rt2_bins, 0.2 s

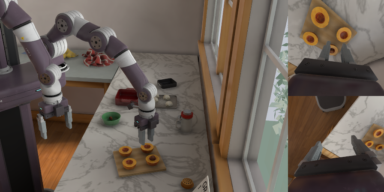R 350 22 220, 0 0 -100, 0 100 0, 94. L 503 346 102, -1 1 -100, 9 100 1, 36. Base. Camera 1293 -438 854, -64 63 -44, 69 72 1

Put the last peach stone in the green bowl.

0 128 128 128 128 128 128 0 155 122 120 128 128 128 158 128 128 128
